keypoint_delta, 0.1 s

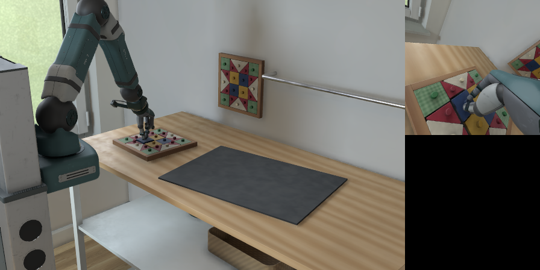R -225 669 1849, -4 100 2, 46 0 89, 1, tips 15 34 125, 16 57 126, 7 43 68. Base. Camera 710, 0 34 94, 100 0 0

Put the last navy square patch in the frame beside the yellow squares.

R500503500502499504498499496t501502499i500498500m500500500
